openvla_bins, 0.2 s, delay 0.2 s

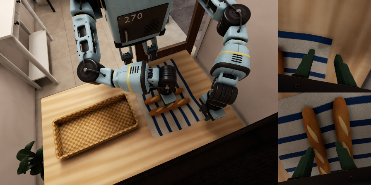R 122 44 734, 8 48 87, -34 -81 48, 44. L 317 105 712, 6 48 87, 33 81 -48, 41. Base. Camera 736, -7 -48 -87

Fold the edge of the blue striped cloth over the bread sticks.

120 158 112 127 128 128 95 128 128 129 128 128 128 95 128 128 128
